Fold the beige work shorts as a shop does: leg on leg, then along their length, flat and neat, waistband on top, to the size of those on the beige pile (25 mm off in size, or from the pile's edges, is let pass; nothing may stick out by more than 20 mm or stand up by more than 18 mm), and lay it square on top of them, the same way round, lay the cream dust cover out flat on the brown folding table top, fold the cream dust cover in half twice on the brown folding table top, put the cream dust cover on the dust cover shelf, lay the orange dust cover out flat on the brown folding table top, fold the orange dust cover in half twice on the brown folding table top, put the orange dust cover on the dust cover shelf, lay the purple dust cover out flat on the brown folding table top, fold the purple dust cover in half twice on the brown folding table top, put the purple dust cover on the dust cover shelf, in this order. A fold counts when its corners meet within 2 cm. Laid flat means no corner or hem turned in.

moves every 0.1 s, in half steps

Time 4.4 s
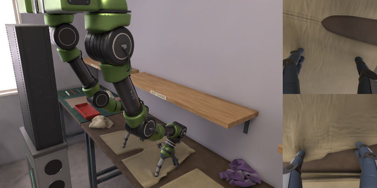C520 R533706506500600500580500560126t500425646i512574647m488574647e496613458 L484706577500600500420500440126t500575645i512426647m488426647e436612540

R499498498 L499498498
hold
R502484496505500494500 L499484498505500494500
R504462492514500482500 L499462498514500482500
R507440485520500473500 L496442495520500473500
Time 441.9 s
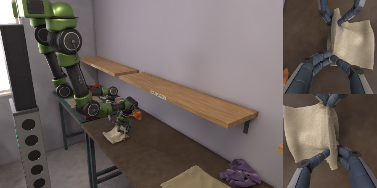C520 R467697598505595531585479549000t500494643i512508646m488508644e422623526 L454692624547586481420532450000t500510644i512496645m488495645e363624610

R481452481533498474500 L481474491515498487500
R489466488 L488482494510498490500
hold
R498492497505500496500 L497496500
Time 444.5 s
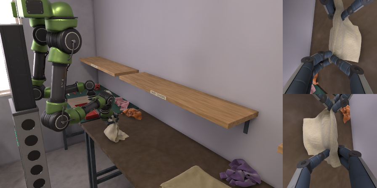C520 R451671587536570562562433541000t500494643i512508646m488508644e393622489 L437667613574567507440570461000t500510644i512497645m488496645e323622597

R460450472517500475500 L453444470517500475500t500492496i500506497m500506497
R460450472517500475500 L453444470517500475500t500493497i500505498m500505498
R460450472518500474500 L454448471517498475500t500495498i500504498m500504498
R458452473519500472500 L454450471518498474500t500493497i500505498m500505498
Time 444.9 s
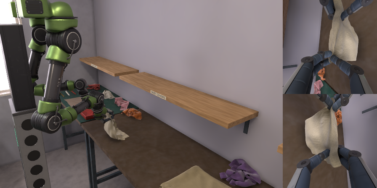C520 R445663583544559567552422534000t500494643i512508646m488508644e389617475 L430658609582556513450580467000t500510644i512497645m488496645e308617599

R458454473522498469500 L454452471519500472500t500496499i500503499m500503499
R458454473521498468500 L454454471519500472500t500495498i500504498m500504498
R459456471521498468500 L456454470519500472500t500496499i500503499m500503499
R461458474522500469500 L458456473517500473500
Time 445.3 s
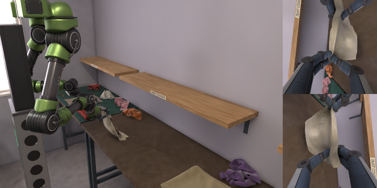C520 R439656579553543573538411526000t500494643i512508646m488508644e395609460 L423650604589542519463590476000t500510644i512497645m488496646e295609610

R472468481516500478500 L472466481514502478500
hold
L495492496
hold
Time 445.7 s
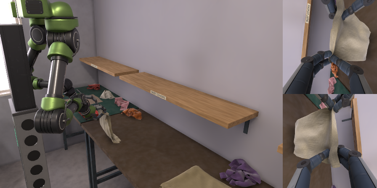C520 R436652577556533576529406519000t500494643i512508646m488508644e405605453 L420646602592532520471594481000t500510644i512497646m488495646e292605622

R499498498502498499500
hold
hold
R500500500500500500500
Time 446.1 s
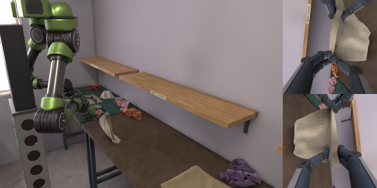C520 R436651577556532576529406519000t500494643i512508646m488508644e405605452 L420646602593532520471594481000t500510644i512496646m488496646e292605622

hold
hold
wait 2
R500500500
R501502502 L501500502
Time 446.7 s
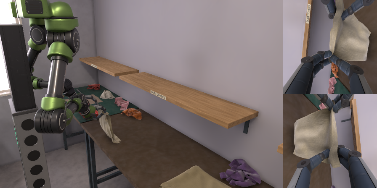C520 R436651577556532576529406519000t500494643i512508646m488508644e405605452 L420646602593532520471594481000t500510644i512496646m488496646e292605622

hold
hold
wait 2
R502494499 L500494500
R502482499e500482500 L500482500e500482500
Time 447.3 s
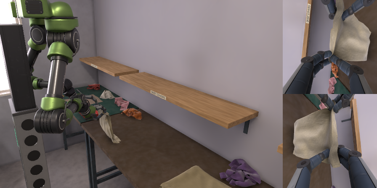C520 R436652577556532576529406519000t500494643i512508646m488508644e405605453 L420646602593532520471594481000t500510644i512496646m488496646e292605622

R500464500e500464500 L500464500e500464500
R500446500e502448499 L498446501e500448500
R500434500e502442499 L498434501e498442501
R500432500e500442497 L498432501e498442501
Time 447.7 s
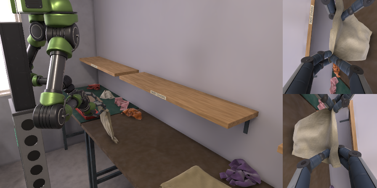C520 R436645577556532576529406519000t500494643i512508646m488508644e405599453 L420639602593532520471594481000t500510644i512496646m488496646e292599622

R500436500e502442499 L500436500e500444500
R500450500e500444500 L500450500e500444500
Re500456500 Le502456499
L500486500
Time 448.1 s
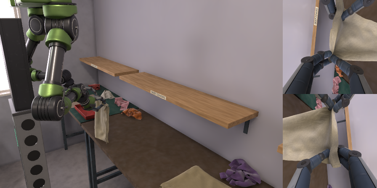C520 R436636577556533576529406519000t500494643i512508646m488508644e405591453 L420630602593532520471594481000t500510644i512496646m488496646e292590622

hold
hold
hold
R498498497 L497498500
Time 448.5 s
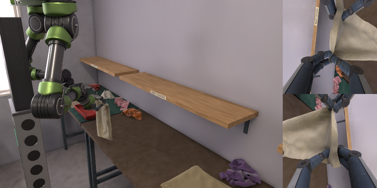C520 R436636577556532576529406519000t500494643i512508646m488508644e405589453 L420630602593532520471594481000t500510644i512496646m488496646e292589622

R489498491t500513493i500487494m500490496 L487498492t500493497i500506498m500505498
R475496483t500514493 L477498485m500506498
R466498477i500486494 L466498477
R461498474t500514493m500490496 L461498474m500506497
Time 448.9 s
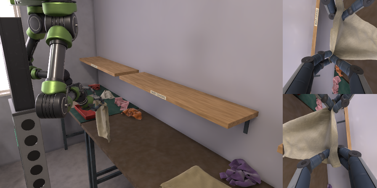C520 R433635575556533576529406519000t500494642i512508646m488508644e411588451 L417629600593532520471594481000t500510644i512497646m488496646e293587628

R461498474 L461498474t500492497i500506497
R461496474m500489495 L461498474
R461496474i500486493 L460498475
R461496474 L461498474
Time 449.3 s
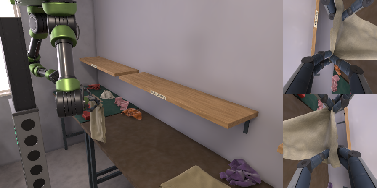C520 R427635571556533576529406519000t500494642i512507646m488507644e429586452 L411629596593532520471594481000t500509644i512497646m488496646e301585645

R473496480 L472498481
R485498489
L492498496500498500500
hold
